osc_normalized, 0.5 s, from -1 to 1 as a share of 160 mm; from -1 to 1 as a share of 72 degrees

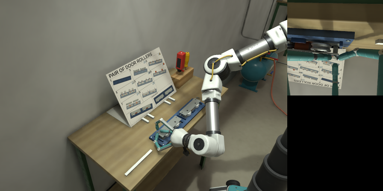R 599 -2 40, 73 -54 -41, 68 64 37, 18, tips 0 -16 168, 13 8 168, -14 8 168. Base. Camera 490 732 801, 18 -78 -60, -98 -21 -1

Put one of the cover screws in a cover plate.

[-0.026, 0.017, -0.039, 0.184, 0.225, -0.017, 0.79, 0.000, 0.011, -0.004, 0.000, 0.000, 0.000, 0.000, 0.000, 0.000, 0.000, 0.000, 0.000]
